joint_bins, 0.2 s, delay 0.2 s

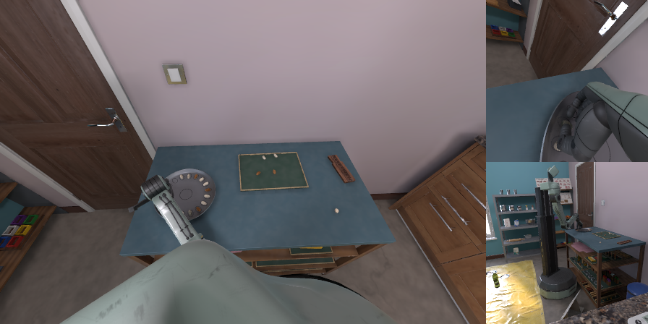R joints -96 21 92 -4 -84 8, 7 599 827, -1 -14 -99, 4 99 -14, 6, tips 22 38 129, 24 75 130, 8 53 89, -13 48 79. Torso joints 625. Base. Camera 75 63 1602, 37 53 -76, 82 -58 0

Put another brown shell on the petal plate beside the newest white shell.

128 130 134 128 120 127 14 128 128 128 128 128 128 128 128 128 128 128 128 128 128 128 128
